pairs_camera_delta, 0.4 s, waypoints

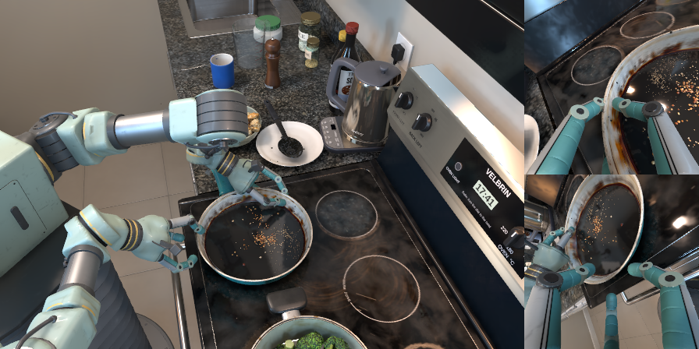R -159 149 955, 59 21 78, -60 75 26, 55, tips 0 -35 147, 31 18 146, -31 18 147. L 51 63 1104, 83 54 17, -21 58 -79, 0, tips 0 10 144, 4 -4 147, -6 -4 146. Camera 870, -1 -70 -72

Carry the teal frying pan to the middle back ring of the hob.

R: position x=+19 y=+26 z=+44 grip=+1 thumb thumb_x=+0 thumb_y=+0 thumb_z=+1 index index_x=+0 index_y=+0 index_z=+0 middle middle_x=-1 middle_y=+1 middle_z=+0 | L: position x=-1 y=-1 z=-1 rotation rx=+0.0 ry=+0.0 rz=-0.2 grip=+28 thumb thumb_x=+0 thumb_y=-20 thumb_z=-13 index index_x=-29 index_y=+18 index_z=-27 middle middle_x=+28 middle_y=+18 middle_z=-26
